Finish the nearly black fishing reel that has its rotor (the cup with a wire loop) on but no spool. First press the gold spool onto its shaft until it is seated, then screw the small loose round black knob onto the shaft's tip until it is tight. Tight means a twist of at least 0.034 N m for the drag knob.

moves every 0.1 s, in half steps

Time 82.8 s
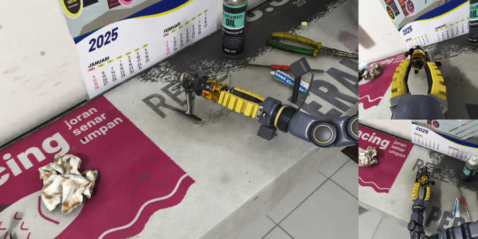C547 R518627381419501558554541574030e583594378

R502500501574496445500
R502500501553496462500
R500500500525498484500
hold
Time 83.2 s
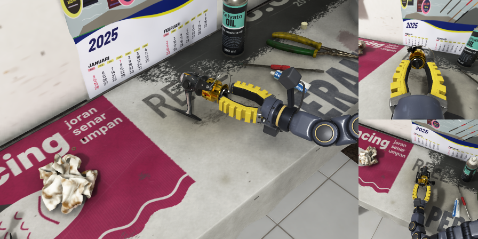C547 R519627381418501557557503582030e583593378

R500498500500500500500
R501498498
R501500498
R499502496
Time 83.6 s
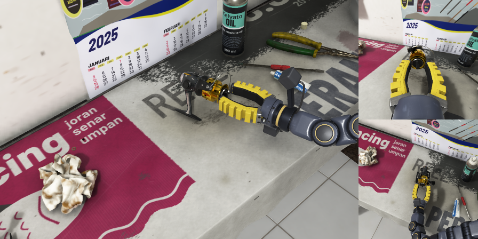C547 R519627381418501557557504582030e583593378

R499502496
hold
hold
R500500500500500500480
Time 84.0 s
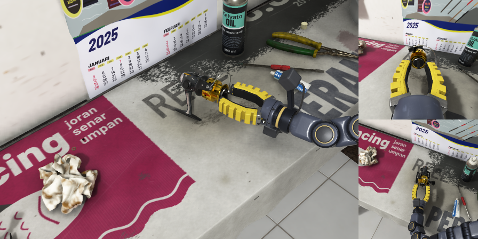C547 R518627380418501557557504582030e583594378

hold
hold
hold
hold
hold
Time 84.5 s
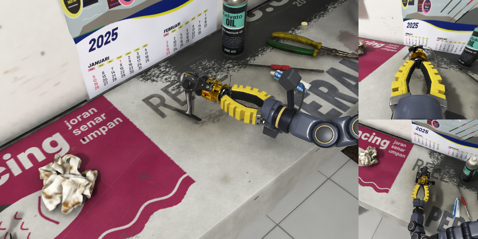C547 R518627380418501557557504582012e583594378

R500500500495500503500
R500500500473500518500
R500500500447500538500
R500500500427502551500
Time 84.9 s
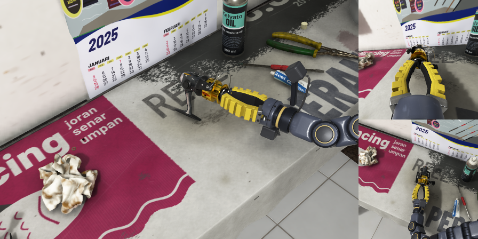C547 R519627380418501557553536576012e583594378

R500500500415502559500
R500500500409502563500
R500500500409502565500e509504496
R500500500409502565500
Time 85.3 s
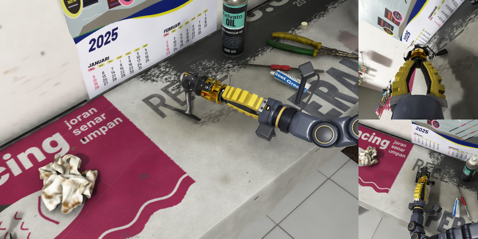C547 R519627380418501557522593529012e584594377

R500500500412500562500
R500502500420500556500
R500500500434502547500
R500500500460500527500
